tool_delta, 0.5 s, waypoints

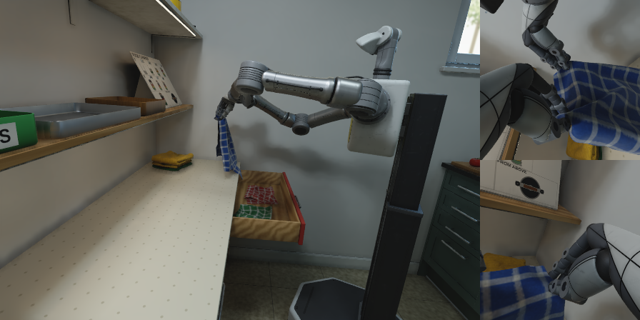R -90 161 1618, -42 91 0, -70 -32 64, 0, tips 17 40 134, 24 55 136, 6 56 136, -11 51 132. L -91 161 1478, -45 88 14, 17 24 -96, 0, tips 18 -43 133, 24 -59 135, 6 -60 135, -11 -56 131. Base. Camera 1313, 2 26 97, 100 -7 0

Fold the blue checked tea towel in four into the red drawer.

R542543532504496501500t501512497i498492497m500495497r500500500 L441494533498506499500t500494498i499503499m500502499r500498500 B500500500
